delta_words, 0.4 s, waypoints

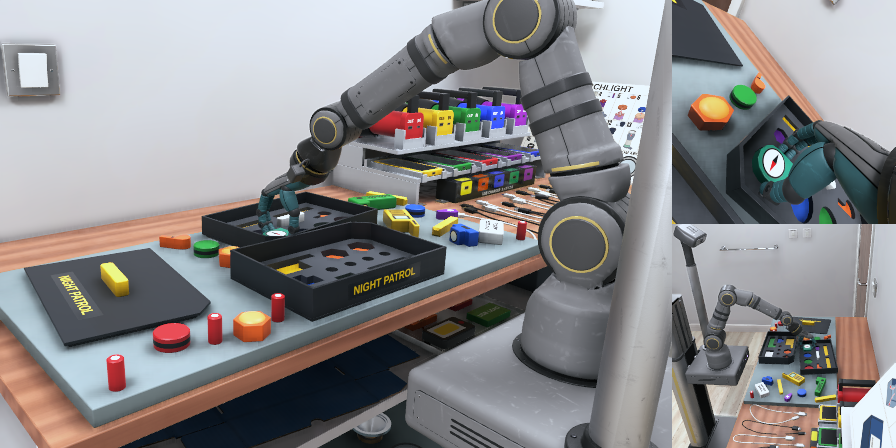R -84 309 975, 0 100 0, -76 0 65, 43, tips 13 12 105, 18 67 105, 3 67 105. Base. Camera 360, 1 29 96, 100 -4 0

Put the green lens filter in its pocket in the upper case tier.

R left 13 up 22 near 5 cw 2 open 5t500497500i500503500m500503500 B500500500
